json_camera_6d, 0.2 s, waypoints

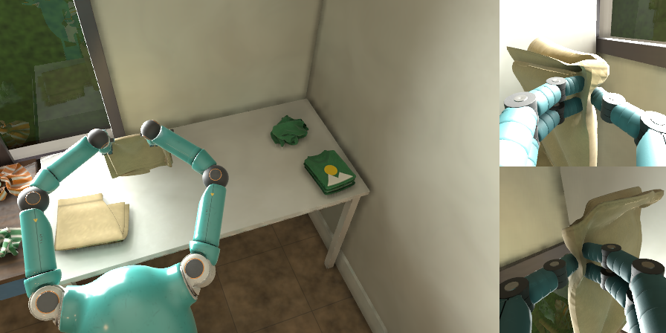R -404 -127 1779, -19 3 98, 16 99 0, 1, tips 0 -11 144, 12 6 145, -12 6 146. L -589 -93 1748, -20 3 98, -16 -99 -1, 2, tips 0 14 144, 12 -5 145, -12 -6 145. Base. Camera 1608, 4 -65 -76
{"right": {"position": [-0.404, -0.127, 1.779], "rotation": [0.970, -0.156, 0.187, 0.158, 0.987, 0.004], "gripper": 0.001, "thumb": [0.000, -0.011, 0.144], "index": [0.012, 0.006, 0.145], "middle": [-0.012, 0.006, 0.146]}, "left": {"position": [-0.589, -0.093, 1.748], "rotation": [-0.968, 0.156, -0.198, -0.158, -0.987, -0.006], "gripper": 0.002, "thumb": [0.000, 0.014, 0.144], "index": [0.012, -0.005, 0.145], "middle": [-0.012, -0.006, 0.145]}, "base": [0.000, 0.000, 0.000]}

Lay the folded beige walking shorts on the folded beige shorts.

{"right": {"position": [-0.404, -0.128, 1.779], "rotation": [0.970, -0.155, 0.186, 0.157, 0.988, 0.004], "gripper": 0.000, "thumb": [0.000, 0.014, 0.129], "index": [0.012, -0.011, 0.136], "middle": [-0.012, -0.015, 0.135]}, "left": {"position": [-0.589, -0.093, 1.748], "rotation": [-0.968, 0.158, -0.197, -0.159, -0.987, -0.008], "gripper": 0.000, "thumb": [0.000, -0.010, 0.131], "index": [0.012, 0.015, 0.135], "middle": [-0.012, 0.011, 0.136]}, "base": [-0.006, 0.028, -0.009]}
